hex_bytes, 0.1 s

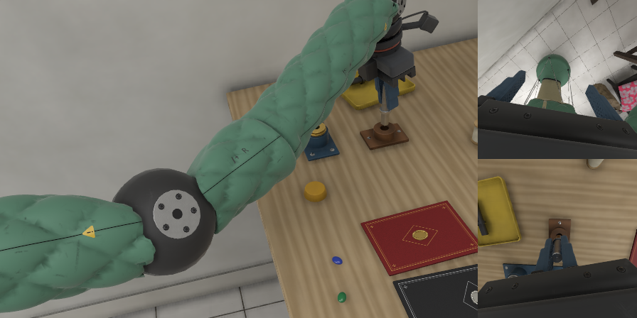R 206 547 762, 16 98 8, 41 0 -91, 14. L -587 195 592, 0 100 0, 77 0 -64, 110. Camera 1438, -9 65 76, 99 14 0

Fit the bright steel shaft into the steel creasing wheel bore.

80E7F67D080F7FB7ABFFF800800800800800800000
